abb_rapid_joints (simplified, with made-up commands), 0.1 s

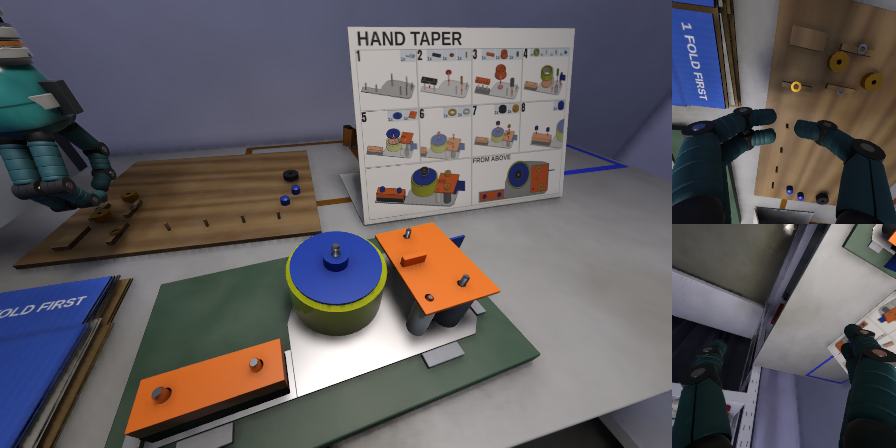R joints 96 86 -66 141 93 -91 8, 343 -250 275, 32 -12 -94, 35 94 0, 126, tips 0 -75 146, 12 74 147, -12 74 147. L joints 38 113 -60 128 -87 55 76, 258 443 88, -1 -2 -100, 70 72 -2, 17, tips 0 19 130, 12 -15 131, -12 -15 131. Torso joints 487. Base. Head 28 40. Camera 183 40 254, 68 36 -64, 47 -88 0
T_ROB_R: MoveAbsJ [96.0,85.8,-66.3,141.0,92.7,-90.8,7.8], v10, fine, tool0;
T_ROB_R: g_MoveTo 126.1;
T_ROB_R: Set_thumb [0.0,-74.9,145.6];
T_ROB_R: Set_index [11.5,73.6,146.7];
T_ROB_R: Set_middle [-11.5,73.6,146.7];
T_ROB_L: MoveAbsJ [38.1,112.7,-60.0,127.9,-87.0,55.1,76.0], v10, fine, tool0;
T_ROB_L: g_MoveTo 17.2;
T_ROB_L: Set_thumb [0.0,19.0,129.7];
T_ROB_L: Set_index [11.5,-15.3,130.8];
T_ROB_L: Set_middle [-11.5,-15.3,130.7];
Set_torso [487.4];
Set_base [0.0,0.0,0.0];
Set_head [27.9,39.9];

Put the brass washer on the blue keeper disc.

T_ROB_L: MoveAbsJ [34.9,111.5,-62.6,124.4,-89.2,50.6,73.1], v300, fine, tool0;
T_ROB_L: g_MoveTo 14.5;
T_ROB_L: Set_thumb [0.0,16.9,129.6];
T_ROB_L: Set_index [11.5,-14.3,130.3];
T_ROB_L: Set_middle [-11.5,-14.3,130.2];
Set_base [-0.1,0.0,0.0];
